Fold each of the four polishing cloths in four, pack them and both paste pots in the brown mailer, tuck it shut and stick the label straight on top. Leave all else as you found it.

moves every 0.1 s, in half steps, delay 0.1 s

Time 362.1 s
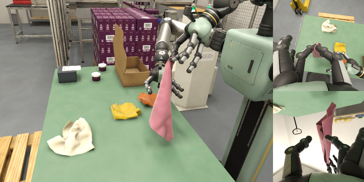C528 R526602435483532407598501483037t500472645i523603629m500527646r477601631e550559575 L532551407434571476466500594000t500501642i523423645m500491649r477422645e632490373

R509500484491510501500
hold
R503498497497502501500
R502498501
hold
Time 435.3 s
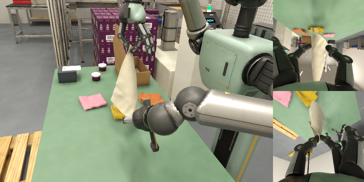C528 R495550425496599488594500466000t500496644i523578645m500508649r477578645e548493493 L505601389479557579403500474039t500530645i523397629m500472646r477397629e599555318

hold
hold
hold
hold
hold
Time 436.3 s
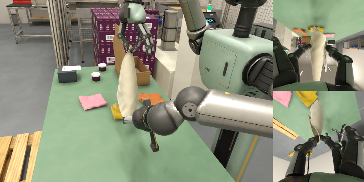C528 R495550425496599488594500466000t500496644i523578645m500508649r477578645e548493493 L505601389479557579403500474039t500530645i523397629m500472646r477397629e599555318

hold
hold
hold
hold
hold
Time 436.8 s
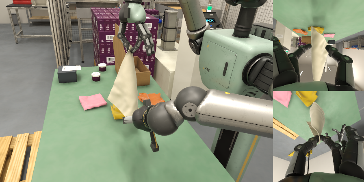C528 R495550425496599488594500466000t500496644i523578645m500508649r477578645e548493493 L505601389479557579403500474039t500530645i523397629m500472646r477397629e599555318

hold
hold
hold
hold
hold
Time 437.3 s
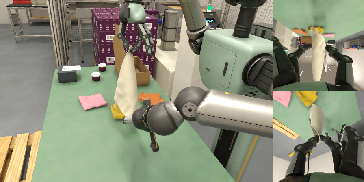C528 R495550425496599488594500466000t500496645i523578645m500508649r477578645e548493493 L505601389479557579403500474039t500530645i523397629m500472646r477397629e599555318

hold
hold
hold
hold
hold
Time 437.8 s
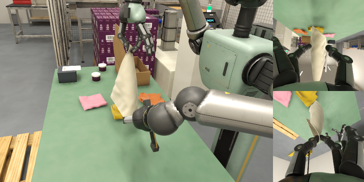C528 R495550425496599488594500466000t500496645i523578645m500508649r477578645e548493493 L505601389479557579403500474039t500530645i523397629m500472646r477397629e599555318

hold
hold
hold
hold
hold
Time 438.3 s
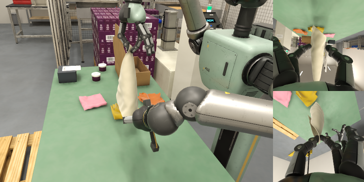C528 R495550425496599488594500466000t500496645i523578645m500508649r477578645e548493493 L505601389479557579403500474039t500530645i523397629m500472646r477397629e599555318

hold
hold
hold
hold
hold
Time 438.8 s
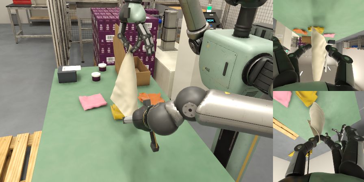C528 R495550425496599488594500466000t500496645i523578645m500508649r477578645e548493493 L505601389479557579403500474039t500530645i523397629m500472646r477397629e599555318

hold
hold
hold
hold
hold
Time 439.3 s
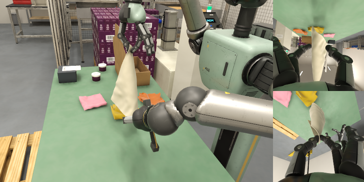C528 R495550425496599488594500466000t500496645i523578645m500508649r477578645e548493493 L505601389479557579403500474039t500530645i523397629m500472646r477397629e599555318

hold
hold
hold
hold
hold
